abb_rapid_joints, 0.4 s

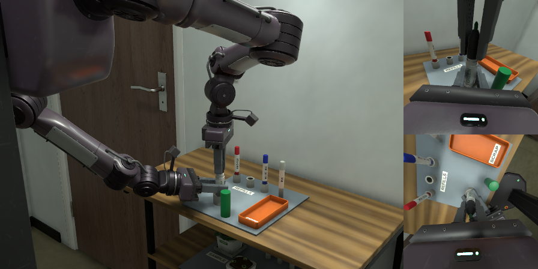R joints 66 31 -93 79 -70 -18 32, 482 -146 114, 0 0 -100, -97 -24 0, 20. L joints 16 1 -68 46 17 23 -154, 486 -150 57, 67 -72 -18, -73 -68 0, 23. Torso joints 946. Base. Camera -541 -726 639, 80 50 -34, 52 -85 -1
T_ROB_R: MoveAbsJ [65.6,30.5,-93.3,78.8,-69.8,-17.7,32.0], vmax, fine, tool0;
T_ROB_R: g_MoveTo 20.4;
T_ROB_L: MoveAbsJ [16.2,0.8,-67.6,45.7,17.3,22.5,-154.2], vmax, fine, tool0;
T_ROB_L: g_MoveTo 23.2;
Set_torso [946.0];
Set_base [0.0,0.0,0.0];

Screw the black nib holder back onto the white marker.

T_ROB_R: MoveAbsJ [60.0,30.8,-84.8,77.7,-72.8,-22.6,78.0], vmax, fine, tool0;
T_ROB_R: g_MoveTo 0.0;
T_ROB_L: MoveAbsJ [16.1,1.0,-67.7,46.2,17.4,22.1,-154.4], vmax, fine, tool0;
T_ROB_L: g_MoveTo 0.0;
Set_torso [944.5];
Set_base [0.1,0.1,0.0];
